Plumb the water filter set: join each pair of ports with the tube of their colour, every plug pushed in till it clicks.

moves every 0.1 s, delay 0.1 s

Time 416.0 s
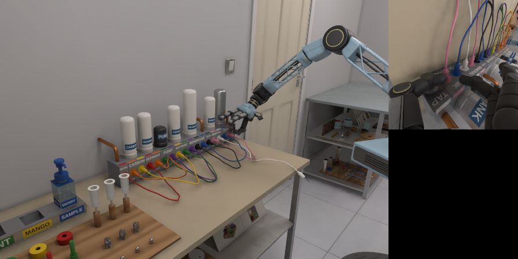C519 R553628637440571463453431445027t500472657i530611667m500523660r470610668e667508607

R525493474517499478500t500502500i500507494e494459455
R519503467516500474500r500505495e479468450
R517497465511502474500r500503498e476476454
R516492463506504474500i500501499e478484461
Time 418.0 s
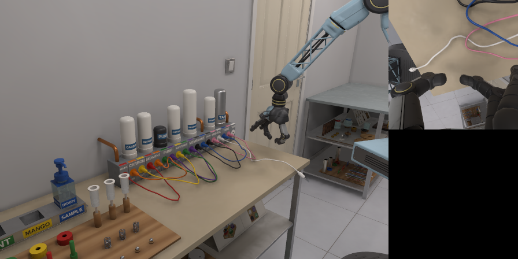C519 R593624580498600509460491591026t500474658i530624657m500524660r470625657e659470529

R518508476501541496500
R519511474500542496500
R520519473500539497500
R521527473500534498500
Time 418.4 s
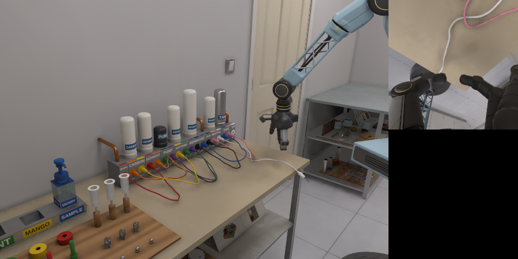C519 R601627570509599508519490598026t500474658i530624657m500524660r470625657e656472518

R517529478500525499500
R512523484500516500500
R507512492500508500500
hold
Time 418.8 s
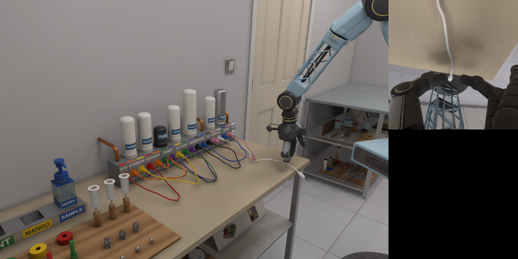C519 R608638561513599504555489583026t500474658i530624657m500524660r470625657e650476512

R501500500
hold
hold
hold
R497506503499500500500
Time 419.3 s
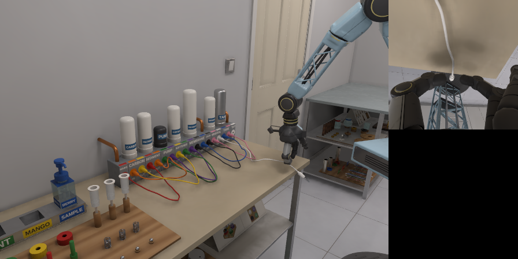C519 R609639560513599504556489582026t500474658i530624657m500524660r470625657e649476512

R495513506498500501500
R495516505
R497513503t500501500m500498500
R500509500t500505500m500495500
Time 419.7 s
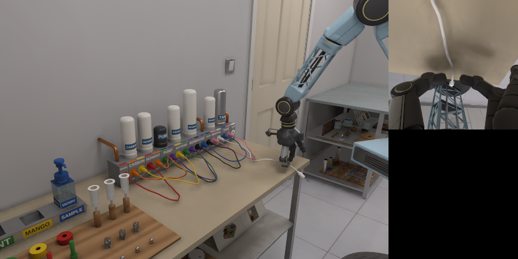C519 R607644562512599502556491582026t500474658i530624657m500524660r470625657e646479515

R500507500
Rt500504500m500495500
Rt500503500m500495500
Rt500503500m500495500
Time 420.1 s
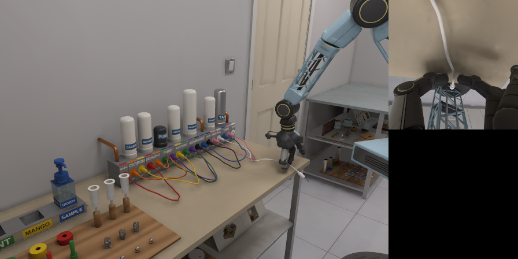C519 R607646562512599502556491582016t500478658i530624657m500518660r470625657e643480516

Rt500503500m500495500
Rt500504500m500495500
Rt500504500m500495500
Rt500504500m500495500
